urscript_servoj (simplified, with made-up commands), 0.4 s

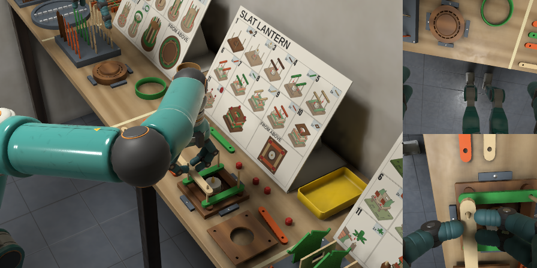R joints 125 96 -100 115 101 -77 50, 460 -340 71, 0 0 -100, 99 -13 0, 10, tips 0 -15 130, 12 12 131, -12 12 131. L joints 136 61 -75 91 -67 104 -27, 509 129 263, 0 0 -100, 0 -100 0, 126, tips 0 75 145, 12 -74 147, -12 -74 147. Torso joints 360. Base. Camera -110 -1078 953, 49 60 -64, 77 -63 0
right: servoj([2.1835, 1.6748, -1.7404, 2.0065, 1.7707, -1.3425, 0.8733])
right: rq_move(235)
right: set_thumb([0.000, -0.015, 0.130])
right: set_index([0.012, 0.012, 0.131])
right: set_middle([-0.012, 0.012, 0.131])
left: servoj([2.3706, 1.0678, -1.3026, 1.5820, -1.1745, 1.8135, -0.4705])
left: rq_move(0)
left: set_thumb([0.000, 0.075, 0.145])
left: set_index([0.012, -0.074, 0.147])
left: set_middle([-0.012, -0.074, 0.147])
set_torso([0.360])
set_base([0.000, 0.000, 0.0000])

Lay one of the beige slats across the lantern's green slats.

right: servoj([2.1610, 1.6466, -1.8240, 2.0080, 1.7223, -1.2411, 0.8866])
right: rq_move(255)
right: set_thumb([0.000, -0.012, 0.128])
right: set_index([0.012, 0.009, 0.129])
right: set_middle([-0.012, 0.010, 0.130])
left: servoj([2.3720, 1.0678, -1.3021, 1.5815, -1.1741, 1.8147, -0.4703])
